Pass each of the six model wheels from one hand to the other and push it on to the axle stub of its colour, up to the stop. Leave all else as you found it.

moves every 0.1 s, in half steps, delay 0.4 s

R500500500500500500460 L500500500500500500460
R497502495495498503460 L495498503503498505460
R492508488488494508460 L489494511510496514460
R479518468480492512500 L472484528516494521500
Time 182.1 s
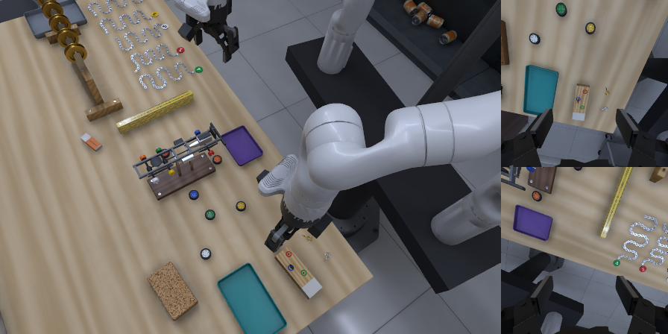C561 R484659419500600499420500560085e541556469 L530669307500600500568500574085e604561303

R462532444475490515466 L451474548521492525460
R452542430473488516500 L436468563521494525467
R451546424475490513500 L429464567519494524500
R449548425476492513500 L426462572518494522500
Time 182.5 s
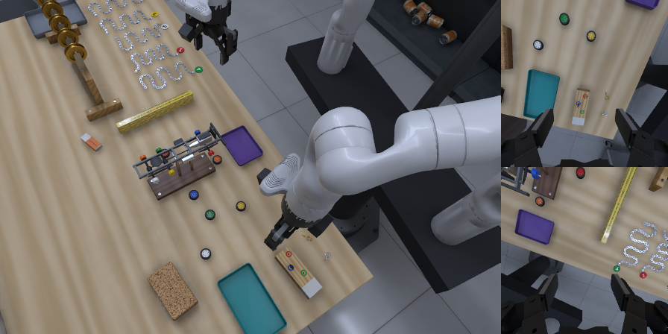C561 R482662415495599491418501557060e542555471 L527667310491599507566501576073e608559302

R449550425478490512500 L426462572518494520500
R451550424479490514500 L426462572516494521500
R451552424479492514500 L426462572516494521500
R454558428476492513500 L426462572516494523500
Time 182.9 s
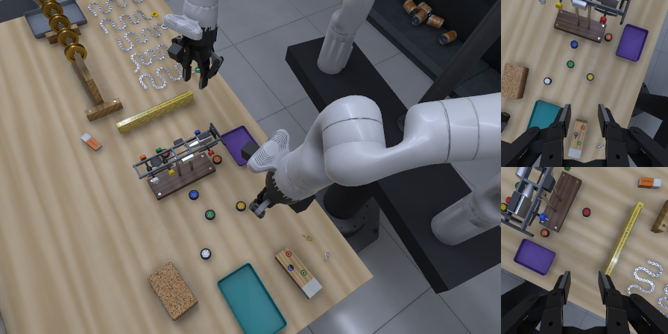C561 R471672399487595472414503550040e533560470 L511659325473594521561501579040e608559302

R455562431475490515500 L426464570519494524500
R465558447477490514500 L429464569521492525500
R481546462480492512500 L436466563522492527500
R489528482486496508500 L455476547519494526500
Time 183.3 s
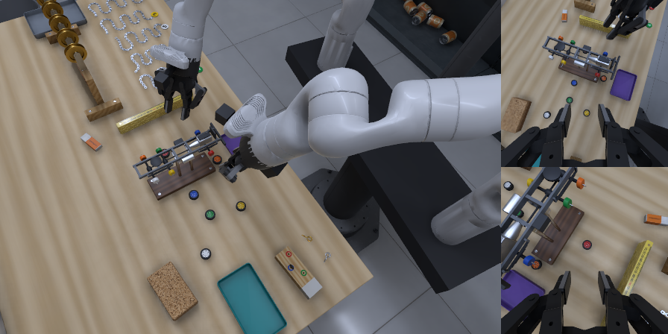C561 R460683382481588456410502544040e518570467 L495651340457585530558500582040e604561304

L475488523516494521500
L491494505510496514500
hold
hold
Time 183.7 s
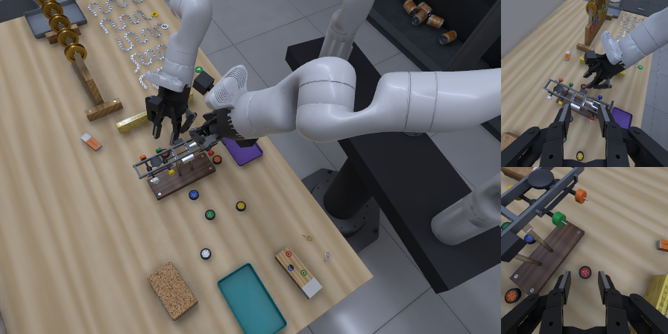C561 R455693374477580445408500538040e508579469 L482644353443572539554498584040e601562304

hold
L500502500
hold
hold
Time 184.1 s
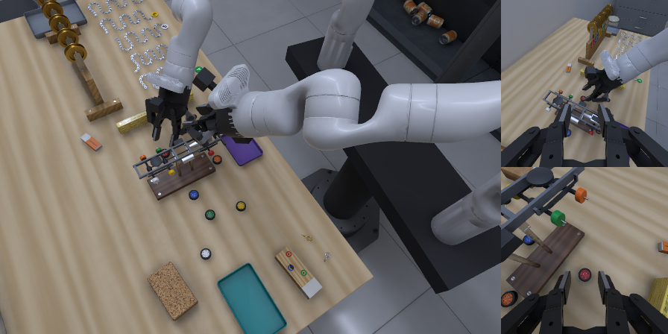C561 R455694374477579443407500538040e506581471 L480643355436565541552497585040e602563300

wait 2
R496526493
R492548486
R496552486
R495530491
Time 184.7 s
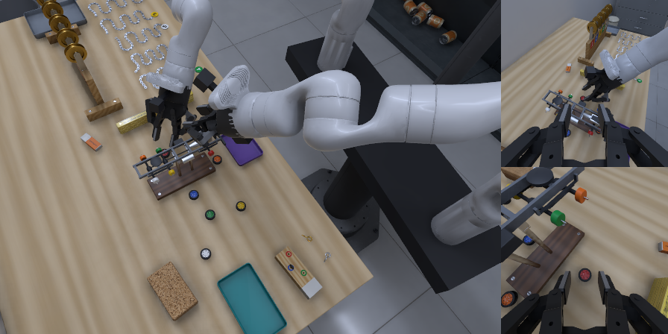C561 R455694374477579443407500538040e506581471 L480643355436565541552497585040e602563300

R498516494
hold
hold
R500500500500500500460
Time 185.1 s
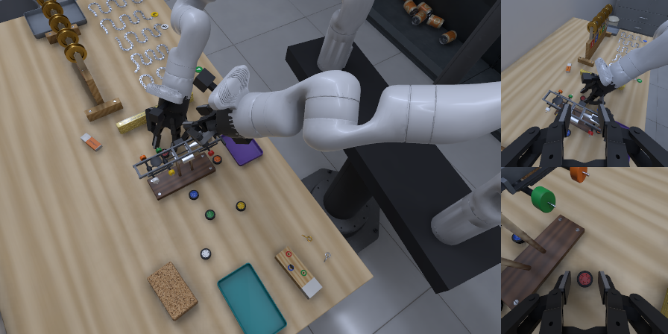C561 R454702371477579443407500538040e501587467 L480643355436565541552497585040e602563300

hold
hold
hold
hold
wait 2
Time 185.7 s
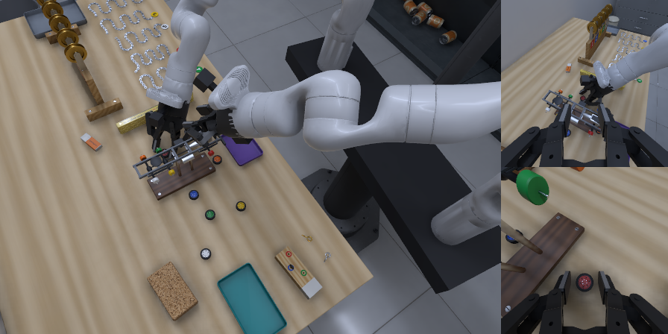C561 R453703370477579443407500538040e501588467 L480643355436565541552497585040e602563300

hold
R501498502
R502486506
R503468510498500499500
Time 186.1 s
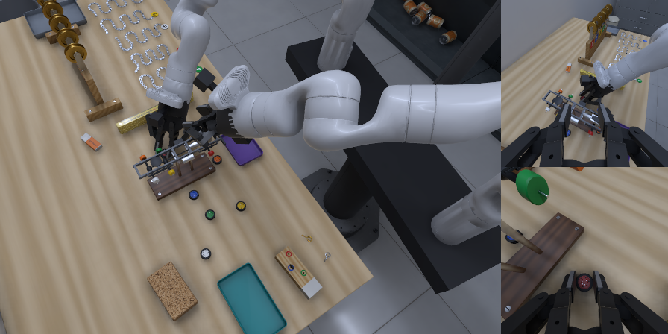C561 R453703370477579443407500538025e501588467 L480643355436565541552497585040e602563300

R501442512492502486500
R502422516486502473500
R501404510483502469500
R504400499483500469500
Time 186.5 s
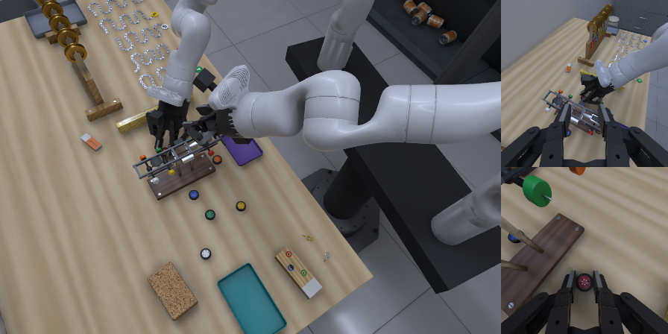C561 R454701371477579443407500538025e502587468 L480643355436565541552497585040e602563300

R513400486483500469500
R520402480485502469500
R531406471486502471500
R538410465484502473500
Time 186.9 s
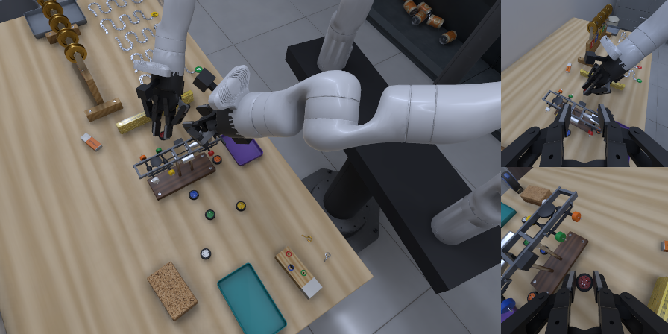C561 R455680373491575434411524539025e503585483 L480643355436565541552497585040e602563300

R545418461484500471500
R548426462484500471500
R537450469487502475500 L500502500
R522472482488502480500
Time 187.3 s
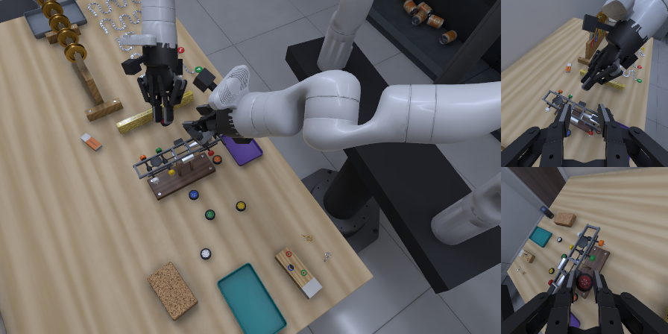C561 R460662369504569428418544537025e504584485 L480643355436565541552497585040e602563300

R509490494
hold
hold
hold
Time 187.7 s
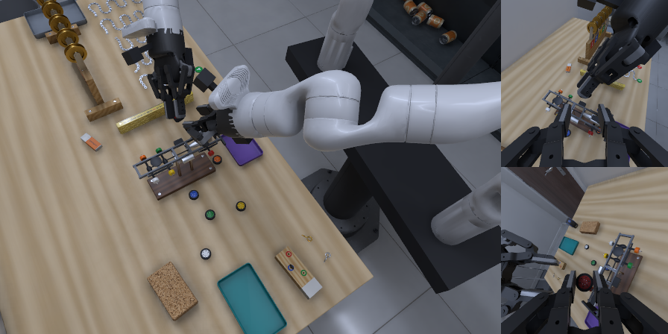C561 R469648361515559421429562533025e504583485 L480643355436565541552497585040e602563300

L483516513
L469532523
L471536522
L478520512
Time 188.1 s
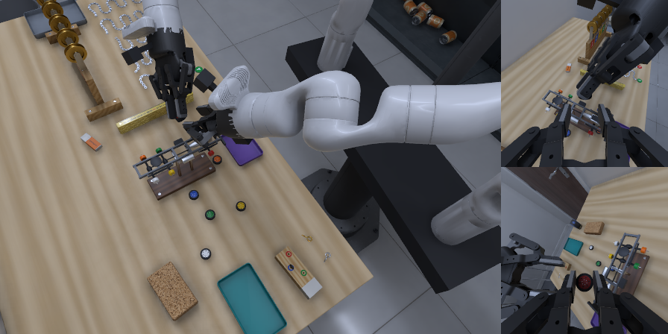C561 R470647361517557420431565532025e503584486 L480643355436565541552497585040e601563300

L489508507
L499504504
hold
L500500500500500500460
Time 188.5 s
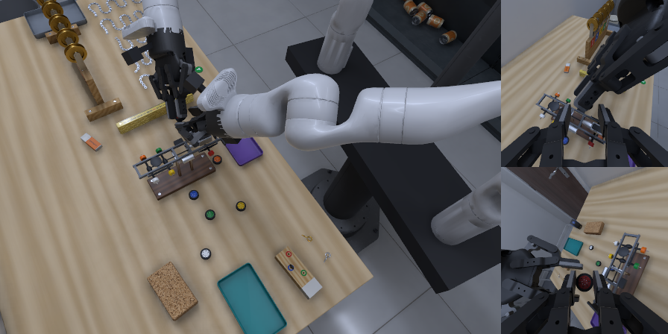C561 R469647361517557420431565532025e503585486 L475649358436565541552497585040e595567302

hold
hold
hold
hold
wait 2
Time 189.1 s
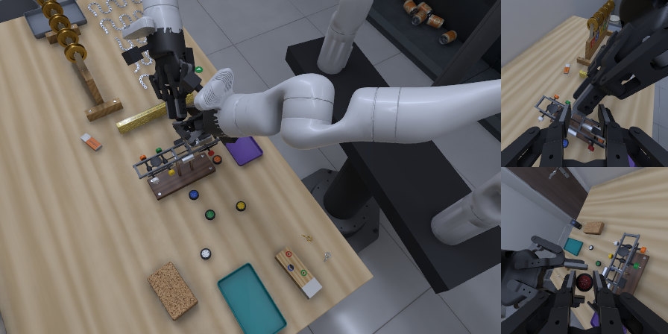C561 R469647361517557420431565532025e503584486 L474650359436565541552497585040e593568302

hold
hold
hold
hold
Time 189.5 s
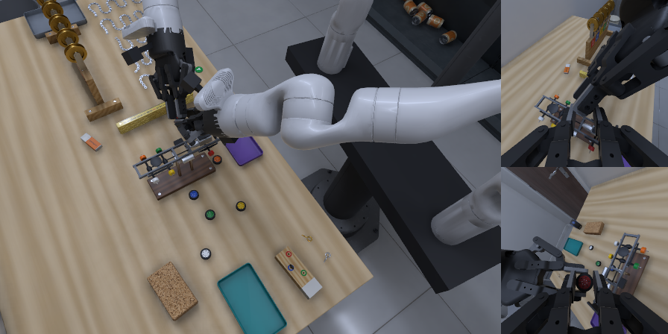C561 R469647361517557420431565532025e503584486 L474650359436565541552497585025e594568302

hold
hold
hold
R500500500500500500510
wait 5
R497494505
R490482515
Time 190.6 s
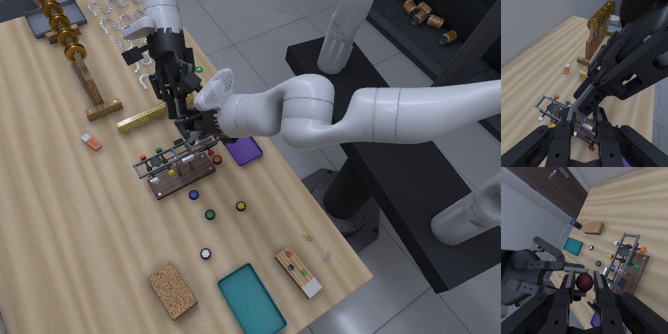C561 R469647361517557420431565532035e503584486 L474650359436565541552497585025e593568302

R491478536500500506505 L501500498502494499500
R505486563500498516500 L503500495505486497500
R523502579501498520500 L505502495509478495500
R534520580501498518500 L506504492512470492500
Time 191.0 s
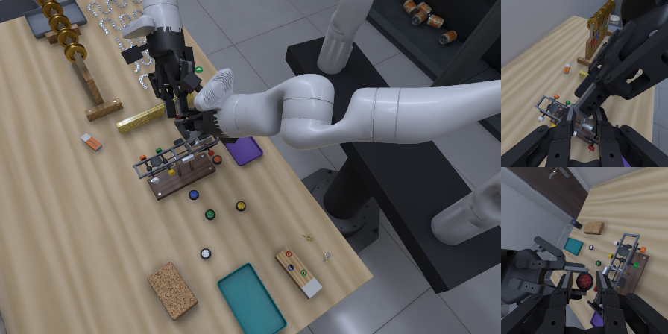C561 R469646362517557420431565532035e503584486 L474650359436565541552497585025e593568302

R545536575502498516500 L510506489514466490500
R548540572502498514500e541488574 L510506489512466491500
R552540569501498512500 L510506489512466492500
R550542571501498512500 L510510489512466491500
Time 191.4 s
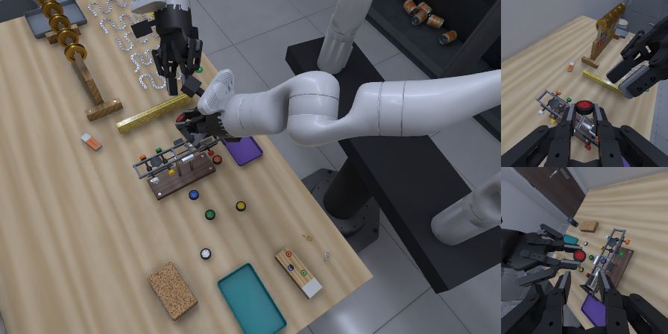C561 R473646378510559420422555531040e513577501 L475651358433565535537489592025e596564308

R552540569501498512500 L511510487512466491500
R550542569501500512500 L511510489512466491500
R552542569502498514500 L511512489512466491500
R550542569502498516500 L512512491512466491500
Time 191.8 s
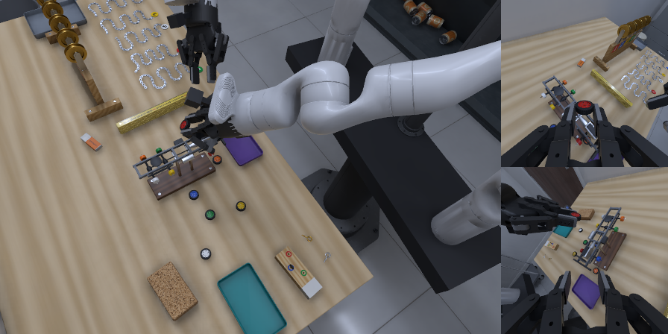C561 R484655394504561421416545531040e522575517 L477652355430567524511477597025e600560320

R542534557500498516500 L512514491512466491500
R529522538500498516500 L511512493512466491500
R516510521501498512500 L510514491512466491500
L512516492512466491500
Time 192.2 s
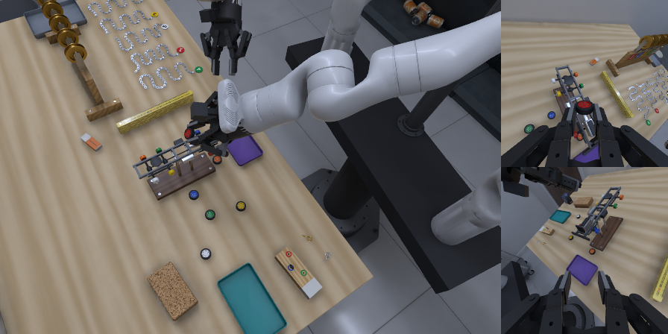C561 R495664410498562422411535530040e533576531 L479655352430570513484467593025e603559334

R499502502 L511518495512466491500
L511518495512466491500
L511518495512466491500
L509518495512468491500
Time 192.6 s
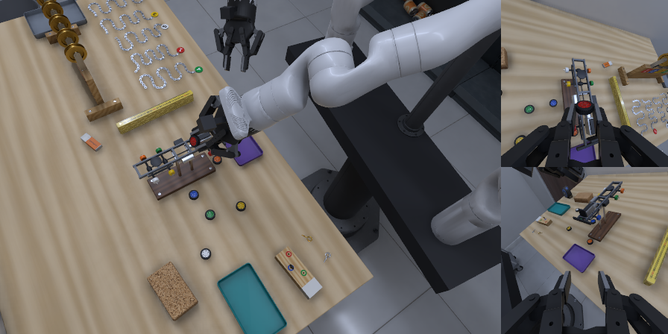C561 R499667415493562422408527530040e537578538 L482658350433574503459459581025e604559347

L510520497511468489500
L510520497511466489500
L511520501512466491500
L509518502512468491500
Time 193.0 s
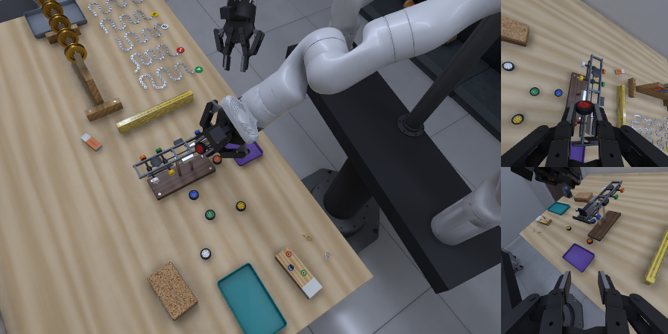C561 R499667415493562422408527529040e537578538 L484661349437578495439455566025e604562356

L508518500514468490500
L508518500514466490500
L507518502512466491500
L505518505512468491500
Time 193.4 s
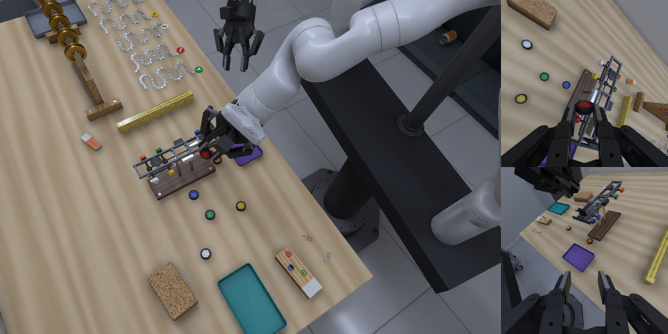C561 R499667415493562422408527530040e537578537 L487665349446583488422455543025e602566365

L505520503514468490500
L505518503514466490500
L503518505514466490500
L502518506514468490500
